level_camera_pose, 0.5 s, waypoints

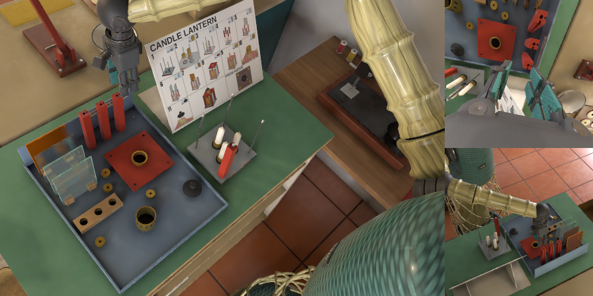R -124 809 666, 1 100 -1, -62 1 79, 39. Base. Camera 1056, 14 85 51, 99 -17 0
R469702417501600499438501579039 B500500500

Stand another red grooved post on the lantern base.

R464708419500600500432500573039
